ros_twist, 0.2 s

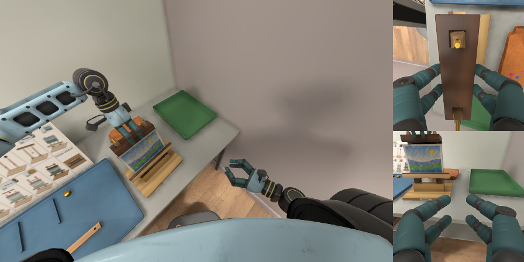R 297 -184 166, 71 67 -21, 68 -73 0, 22, tips 19 -19 131, 19 19 131, -19 19 131, -19 -19 131. L 453 187 271, -17 -15 -97, 75 63 -23, 41, tips 19 28 130, 19 -30 131, -19 -30 131, -19 28 131. Base. Camera 125 -11 697, 58 -10 -81, -17 -99 0

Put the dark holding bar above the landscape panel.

right_twist: {linear: {x: 0.000, y: 0.000, z: 0.000}, angular: {x: 0.00, y: 0.00, z: 0.00}}
right_gripper: {position: 0.022}
right_thumb: {thumb_x: 0.000, thumb_y: 0.000, thumb_z: 0.000}
right_index: {index_x: 0.000, index_y: 0.000, index_z: 0.000}
right_middle: {middle_x: 0.000, middle_y: 0.000, middle_z: 0.000}
right_ring: {ring_x: 0.000, ring_y: 0.000, ring_z: 0.000}
left_twist: {linear: {x: -0.012, y: -0.005, z: -0.034}, angular: {x: 0.00, y: 0.00, z: 0.00}}
left_gripper: {position: 0.027}
left_thumb: {thumb_x: 0.000, thumb_y: 0.000, thumb_z: 0.000}
left_index: {index_x: 0.000, index_y: 0.000, index_z: 0.000}
left_middle: {middle_x: 0.000, middle_y: 0.000, middle_z: 0.000}
left_ring: {ring_x: 0.000, ring_y: 0.000, ring_z: 0.000}
cmd_vel: {linear: {x: 0.000, y: 0.000}, angular: {z: 0.00}}
